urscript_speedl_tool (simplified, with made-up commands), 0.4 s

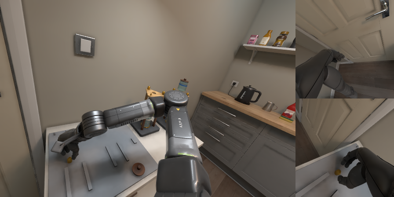R -221 447 335, 0 100 1, -92 0 39, 30, tips 15 24 125, 24 69 125, 7 69 126, -10 40 66, -21 40 60. L -440 116 1, 0 100 0, 92 0 -38, 96, tips 15 12 123, 21 -106 124, 4 -106 125, -13 -107 122, -28 -104 102. Base. Head -68 17. Camera 498, 9 37 92, 97 -23 0

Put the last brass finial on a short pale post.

right: speedl(in_tool([0.000, -0.001, 0.043, 0.00, 0.00, 0.00]), a=5)
right: rq_move(174)
right: set_thumb([0.000, 0.000, 0.000])
right: set_index([0.000, 0.000, 0.000])
right: set_middle([0.000, 0.000, 0.000])
right: set_ring([0.000, 0.000, 0.000])
right: set_little([0.000, 0.000, 0.000])
left: speedl(in_tool([0.000, 0.000, 0.000, 0.00, 0.00, 0.00]), a=5)
left: rq_move(0)
left: set_thumb([0.000, 0.000, 0.000])
left: set_index([0.000, 0.000, 0.000])
left: set_middle([0.000, 0.000, 0.000])
left: set_ring([0.000, 0.000, 0.000])
left: set_little([0.000, 0.000, 0.000])
set_base([0.000, 0.000, 0.000])
set_head([0.00, 0.00])
